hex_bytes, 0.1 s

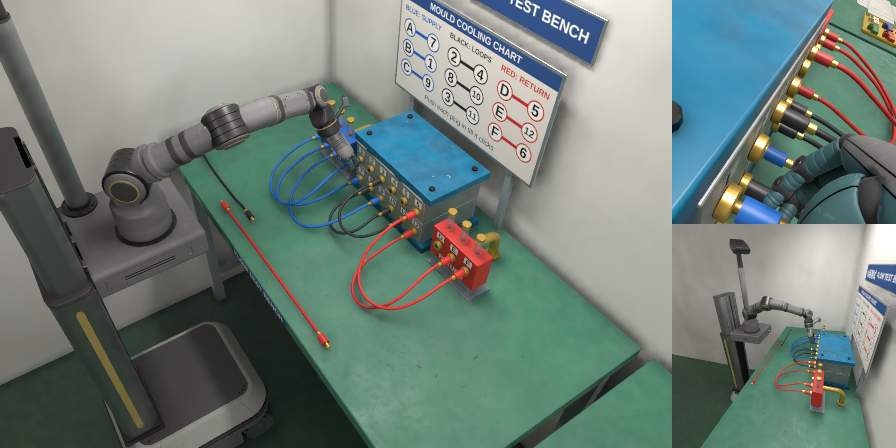R 36 1059 1258, 22 92 33, 44 21 -88, 10, tips 12 28 104, 20 51 105, 6 49 105. Base. Camera 1190, 0 72 69, 100 0 0

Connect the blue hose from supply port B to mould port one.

8127FB8167E880A805FFF80080080080280A816800800800800800800
